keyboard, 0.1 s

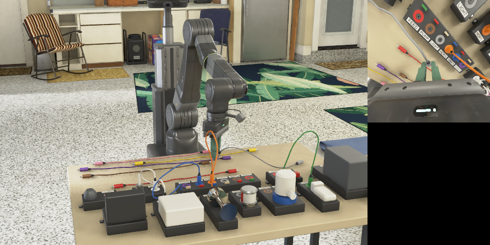R 101 606 1590, -3 100 1, -45 0 -89, 13. Base. Camera 710, 0 30 96, 100 1 0

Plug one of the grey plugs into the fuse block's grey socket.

> d3 r4 s9 k3 e5 l5 x13
